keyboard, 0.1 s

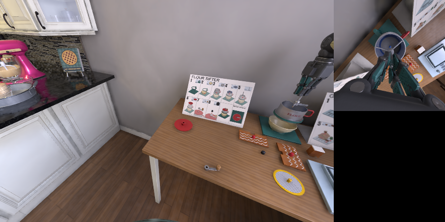R 713 298 588, 0 100 0, 9 0 -100, 9. Base. Camera 1397, 0 58 81, 100 0 0

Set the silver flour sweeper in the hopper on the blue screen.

> a1 f8 x9
